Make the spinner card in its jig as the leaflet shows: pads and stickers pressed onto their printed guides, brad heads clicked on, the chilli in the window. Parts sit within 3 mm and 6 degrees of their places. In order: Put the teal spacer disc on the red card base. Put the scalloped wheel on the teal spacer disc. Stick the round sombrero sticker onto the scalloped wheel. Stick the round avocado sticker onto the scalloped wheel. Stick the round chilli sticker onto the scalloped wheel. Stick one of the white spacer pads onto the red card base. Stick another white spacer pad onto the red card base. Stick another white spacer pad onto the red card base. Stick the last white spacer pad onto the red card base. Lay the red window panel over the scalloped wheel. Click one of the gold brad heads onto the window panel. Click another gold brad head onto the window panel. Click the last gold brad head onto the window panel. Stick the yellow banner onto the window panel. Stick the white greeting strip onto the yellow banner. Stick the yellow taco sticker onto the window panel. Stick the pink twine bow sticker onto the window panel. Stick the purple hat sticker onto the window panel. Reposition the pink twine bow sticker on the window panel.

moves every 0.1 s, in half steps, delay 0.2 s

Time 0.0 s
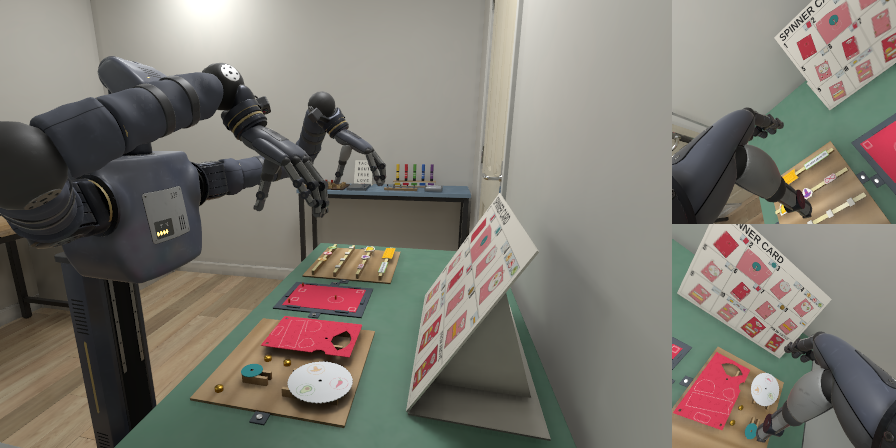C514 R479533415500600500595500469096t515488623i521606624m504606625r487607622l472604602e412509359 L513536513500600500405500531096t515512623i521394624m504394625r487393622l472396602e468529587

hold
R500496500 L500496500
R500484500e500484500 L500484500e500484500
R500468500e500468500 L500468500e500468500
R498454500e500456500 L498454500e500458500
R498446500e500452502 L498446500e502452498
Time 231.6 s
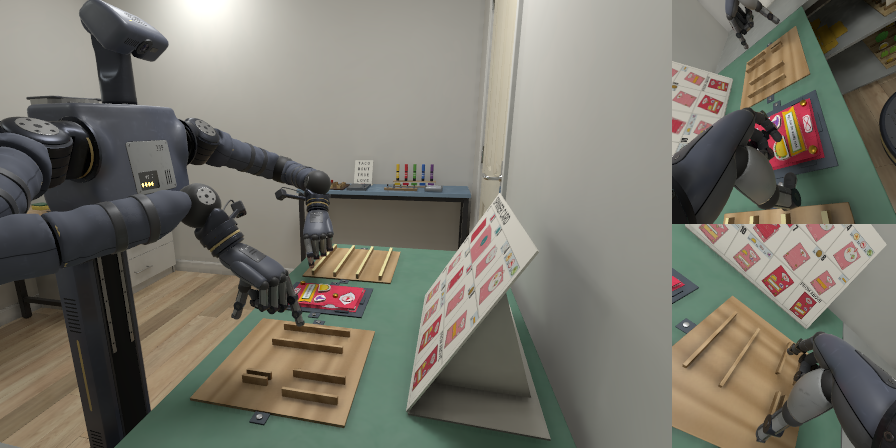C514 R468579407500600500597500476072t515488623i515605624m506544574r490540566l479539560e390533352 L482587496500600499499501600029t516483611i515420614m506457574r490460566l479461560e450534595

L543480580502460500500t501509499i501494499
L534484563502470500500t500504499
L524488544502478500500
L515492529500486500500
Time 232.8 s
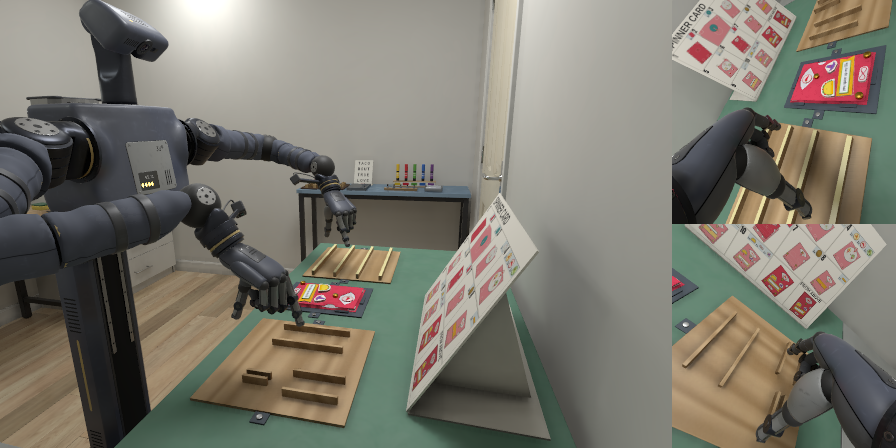C514 R468579407500600500597500476072t515488623i515605624m506544574r490540566l479539560e390534352 L498579526500600500450500586072t515513623i516394624m506457574r490460566l479461560e437519607

hold
hold
hold
hold
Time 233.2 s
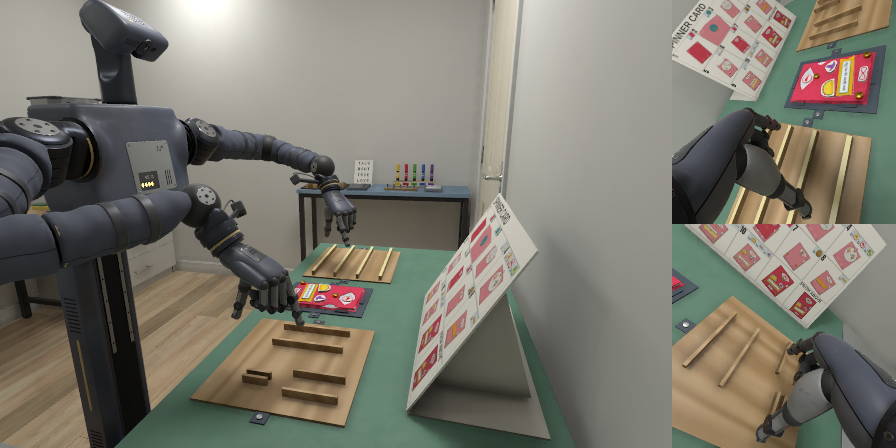C514 R468579407500600500597500476072t515488623i515605624m506544574r490540566l479539560e390534352 L498579526500600500450500586072t515513623i516394624m506457574r490460566l479461560e437519607

done
